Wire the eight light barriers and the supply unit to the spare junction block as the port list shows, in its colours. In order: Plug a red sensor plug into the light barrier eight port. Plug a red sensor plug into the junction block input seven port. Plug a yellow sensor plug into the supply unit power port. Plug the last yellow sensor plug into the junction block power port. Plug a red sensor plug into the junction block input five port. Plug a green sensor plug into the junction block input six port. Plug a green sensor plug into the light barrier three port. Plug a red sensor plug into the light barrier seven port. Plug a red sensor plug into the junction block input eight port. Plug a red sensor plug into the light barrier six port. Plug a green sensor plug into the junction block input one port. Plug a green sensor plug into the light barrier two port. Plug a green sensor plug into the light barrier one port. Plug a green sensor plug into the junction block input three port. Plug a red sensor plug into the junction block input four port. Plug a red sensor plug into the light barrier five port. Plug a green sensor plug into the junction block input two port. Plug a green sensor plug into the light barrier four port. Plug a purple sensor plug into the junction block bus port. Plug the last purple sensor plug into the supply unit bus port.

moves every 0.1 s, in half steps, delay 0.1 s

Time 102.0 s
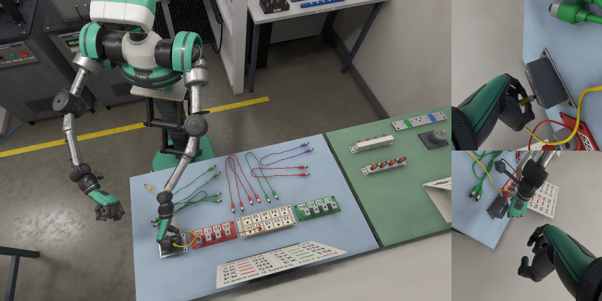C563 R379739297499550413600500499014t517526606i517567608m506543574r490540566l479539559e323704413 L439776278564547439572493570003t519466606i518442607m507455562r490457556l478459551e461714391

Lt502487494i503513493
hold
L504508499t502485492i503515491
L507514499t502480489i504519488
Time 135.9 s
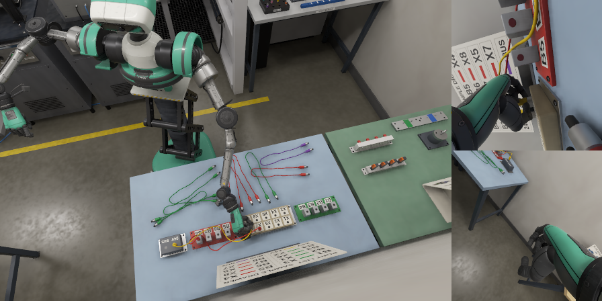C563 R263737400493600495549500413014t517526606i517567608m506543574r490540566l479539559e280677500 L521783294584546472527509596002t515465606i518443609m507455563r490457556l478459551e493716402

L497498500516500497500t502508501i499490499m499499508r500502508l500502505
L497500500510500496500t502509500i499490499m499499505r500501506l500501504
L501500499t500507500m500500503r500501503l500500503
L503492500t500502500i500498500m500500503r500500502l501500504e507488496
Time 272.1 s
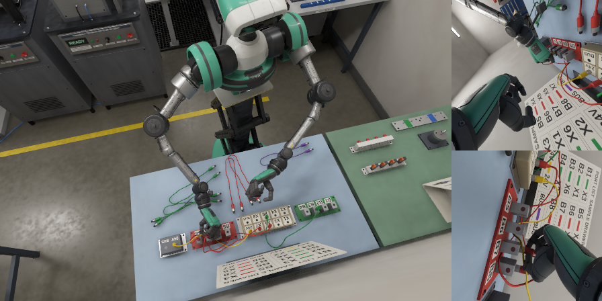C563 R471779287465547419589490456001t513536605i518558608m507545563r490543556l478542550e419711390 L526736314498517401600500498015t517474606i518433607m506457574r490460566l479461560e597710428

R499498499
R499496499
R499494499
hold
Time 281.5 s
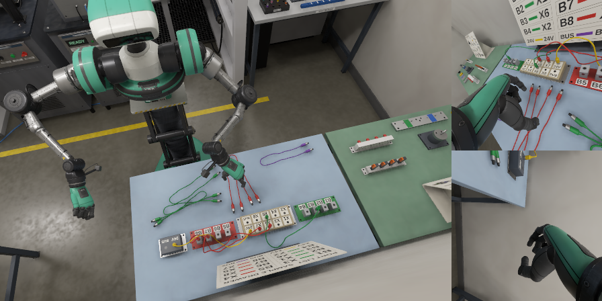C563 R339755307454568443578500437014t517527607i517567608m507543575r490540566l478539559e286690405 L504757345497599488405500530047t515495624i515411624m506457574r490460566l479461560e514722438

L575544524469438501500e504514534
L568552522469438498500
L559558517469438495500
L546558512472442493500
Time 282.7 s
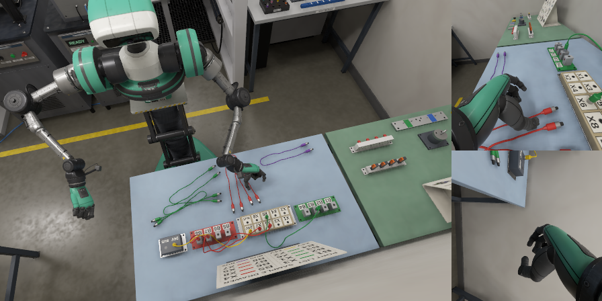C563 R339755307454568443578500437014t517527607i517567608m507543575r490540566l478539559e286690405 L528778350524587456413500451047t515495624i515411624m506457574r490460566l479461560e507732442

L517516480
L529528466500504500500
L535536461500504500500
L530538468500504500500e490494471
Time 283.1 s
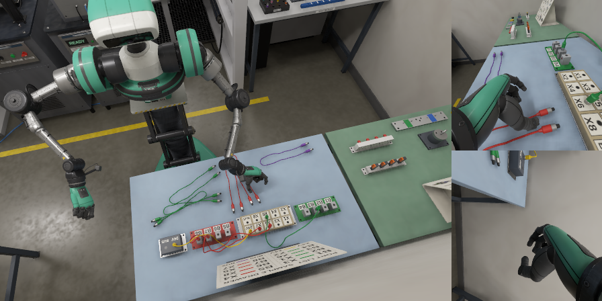C563 R339755307454568443578500437014t517527607i517567608m507543575r490540566l478539559e286690405 L532782345523587456412500453047t515495624i515411624m506457574r490460566l479461560e504732437

L521536481
L516530494
L514524504
L521514511
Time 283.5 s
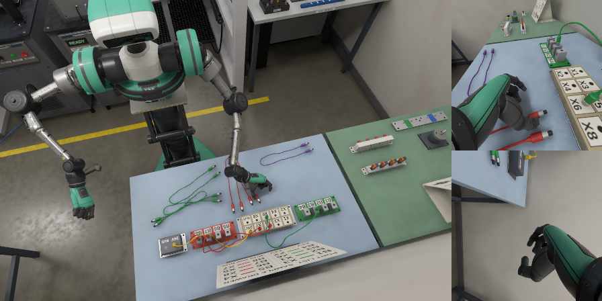C563 R339755307454568443578500437014t517527607i517567608m507543575r490540566l478539559e286690405 L536789341523587456411500454047t515496624i515411624m506457574r490460566l479461560e503732434

L530506516t498500500
L536502519
L533498519t496498500
L518486514t496498499
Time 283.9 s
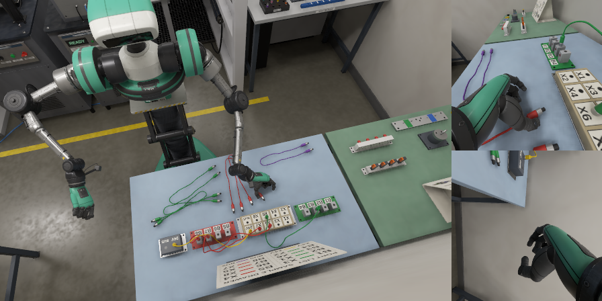C563 R339755307454568443578500437014t517527607i517567608m507543575r490540566l478539559e286690405 L542790344523586455411500454049t516497624i515411624m506457574r490460566l479461560e506731437

L504474507t499497498i500503495
L487470506t501494493i500508487
L480476510t503489485i501511485
L475482514t502489486i501510490
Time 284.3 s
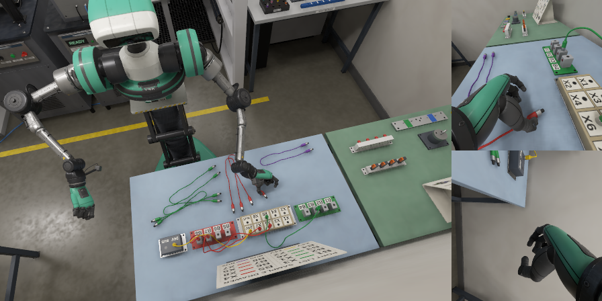C563 R339755307454568443578500437014t517527607i517567608m507543575r490540566l478539559e286690405 L542785346523587456411500454039t515491619i515418615m506457574r490460566l479461560e508730440

L476484516t501490491i501510496
L478484517t500495498i500499500
L479486516t500492497i501506497m500500498r500500498l500500499e511494515
L484488512t500500499i500503499m500499500r499500500l501500500
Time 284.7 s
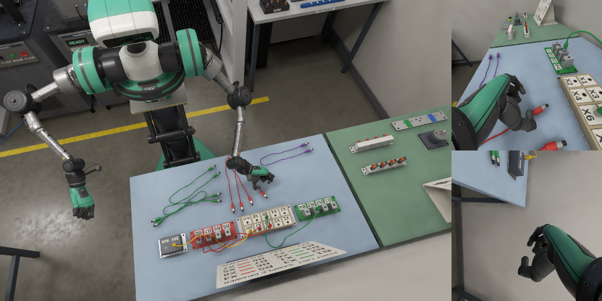C563 R339755307454568443578500437014t517527607i517567608m507543575r490540566l478539559e286690405 L537782349523587456411500454024t516480607i516426608m506457574r490460566l479461560e509730443

L490492507t501498499m500500501l501500500
L494496503i500501501m500500501r500500501l500500501
Lt501498500
Lt500495499i501506498m500500498r500500499l500500499
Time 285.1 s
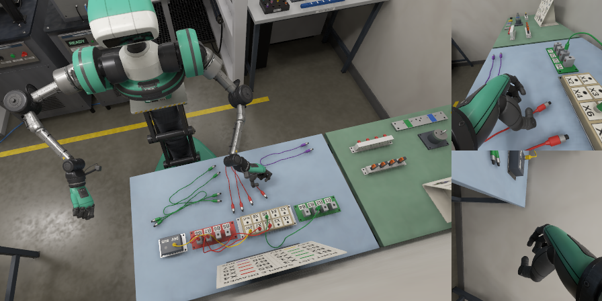C563 R339755307454568443578500437014t517527607i517567608m507543575r490540566l478539559e286690405 L535781351523587456411500454019t517477606i517430607m506456575r490460566l479461560e510730444

Lt500499500i500500501m500500499r500500499l500500499
Li500499500m500500501r500500499
Lm500500501r500500501
L500502500i500499500r500500501l500500501
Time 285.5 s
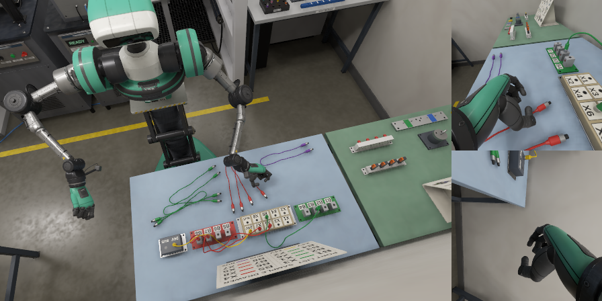C563 R339755307454568443578500437014t517527607i517567608m507543575r490540566l478539559e286690405 L535781351523587456411500454017t517475606i517431607m506456574r490460565l478461559e510730444

L502510490500494500500
L505520479500488500500
L509534465500480500500
L512544460500478500500
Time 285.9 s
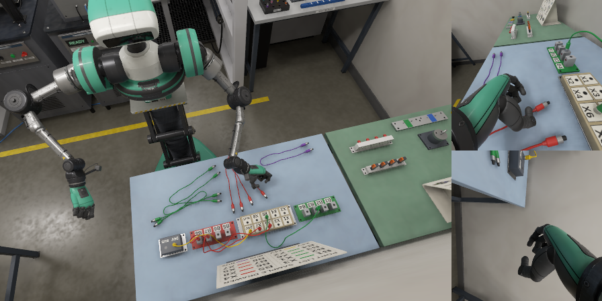C563 R339755307454568443578500437014t517527607i517567608m507543575r490540566l478539559e286690405 L536784348525587457414500449017t517476606i517431608m506456574r490460566l478461560e505731437

L506546468500482500500
L502540482500490500500
L500530494
L501520501
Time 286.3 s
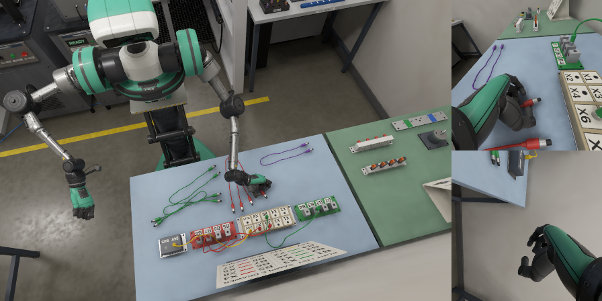C563 R339756307454568443578500437014t517527607i517567608m507543575r490540566l478539559e286690405 L537793342530587460420500440017t517476606i517431608m506456574r490460566l478461560e498732428

hold
hold
L500502500t500498500i500503500
Lt500495500i500505500
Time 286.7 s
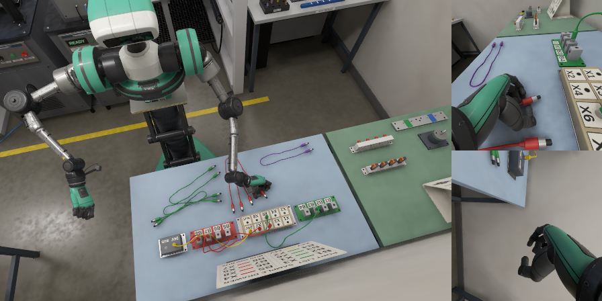C563 R339755307454568443578500437014t517527607i517567608m507543575r490540566l478539559e286690405 L537794342530587460420500440017t517476606i517431608m506456574r490460566l478461560e497732428

hold
Li501505500
Li501505500
Lt500498500i501505500
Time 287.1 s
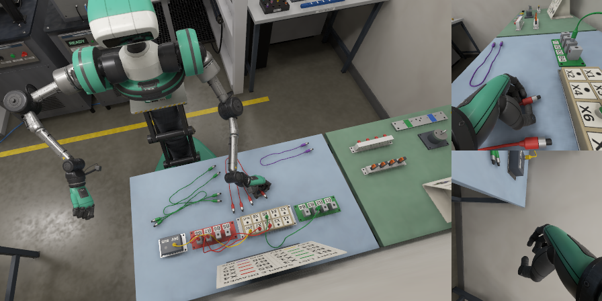C563 R339755307454568443578500437014t517527607i517567608m507543575r490540566l478539559e286690405 L537794342530587460420500440010t518471606i518437608m506456574r490460566l478461560e497732428

Lt499498500i500505500
Lt499497500i500505500
Lt499496500i500505500
Lt500498499i500502499l501500499
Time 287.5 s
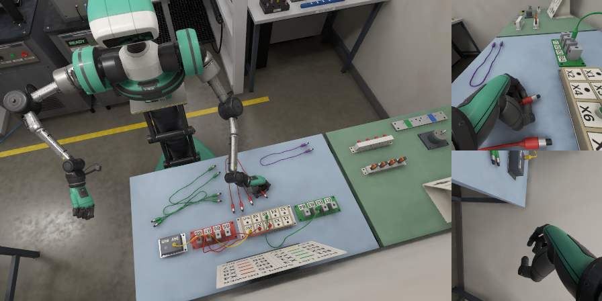C563 R339755307454568443578500437014t517527607i517567608m507543575r490540566l478539559e286690405 L537794342530587460420500440005t518469606i518442608m506456574r490460566l478461560e497732428

Lt500494497i501506496m500500498r500500497l501500498
Lt501489494i502510493m500500497l501500497
Lt501489494i502511493m500500497r500500497
Lt501490496i502511495m500500497r500500497l501500497
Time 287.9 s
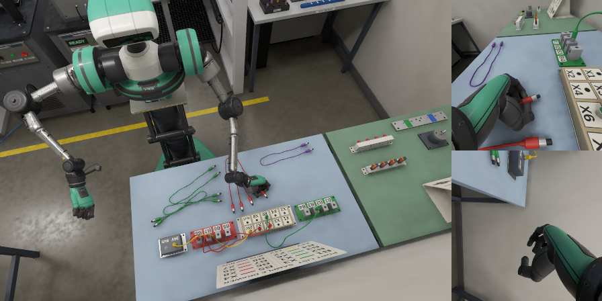C563 R339755307454568443578500437014t517527607i517567608m507543575r490540566l478539559e286690405 L537794342530587460420500440002t518466605i518442607m506456572r490460564l479461558e497732428

Lt500495498i501507497m500500497r500500497
Lt500496499i501506498m500500497r500500497l501500498
Lt500495498i501508497m500500497r500500497l500500498
Lt501493497i502509496m500500497l500500498
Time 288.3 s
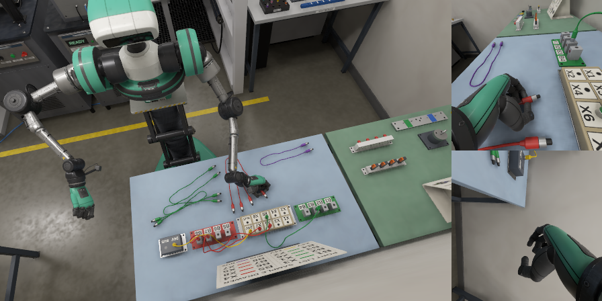C563 R339755307454568443578500437014t517527607i517567608m507543575r490540566l478539559e286690405 L537794342530587460420500440002t518466606i518442608m506456568r490460561l479461555e497732428

Lt501492496i502510495m500500497r500499497l500499498
Lt501490495i502512494m500500497l500499498
L501500499t501489495i502513493
L501498499t501488494m500499498r499499499l500499499
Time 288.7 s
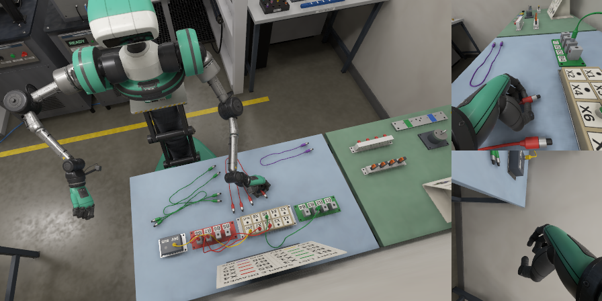C563 R339755307454568443578500437014t517527607i517567608m507543575r490540566l478539559e286690405 L537794342530587460420500440002t518466606i518442608m506456564r490460557l479460552e497732428

L500492500
L500482500t501492496i500509494m500499499r500499499l500499499
L500472500t501496498i498506497r500499499l500499499
L500458500t502496498
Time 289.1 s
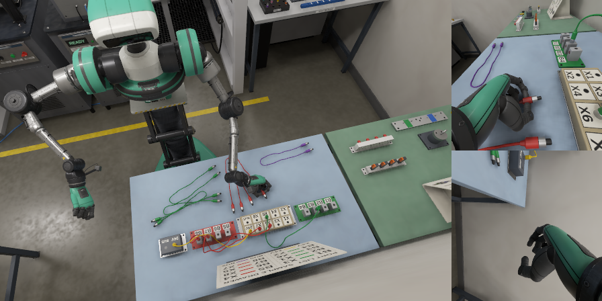C563 R339755307454568443578500437014t517527607i517567608m507543575r490540566l478539559e286690405 L537792342530587460420500440003t517466606i521443608m506455563r490459557l478459551e499732429

L501450501r500498499
L503456500i501507496
L501470499t500494497i501508496
L500484500t500496497i501507496
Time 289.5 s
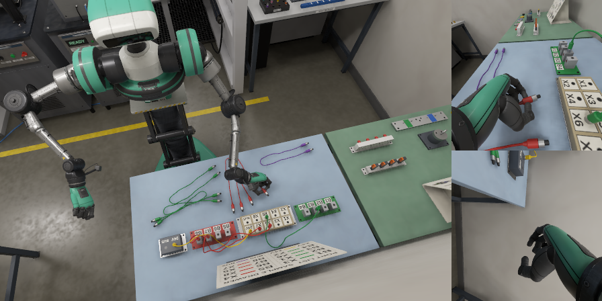C563 R339755307454568443578500437014t517527607i517567608m507543575r490540566l478539559e286690405 L537783342530587460420500440003t518467606i518442608m506455563r490457556l478458551e501731430

L500494500
hold
hold
L499494501504506502500e511492503
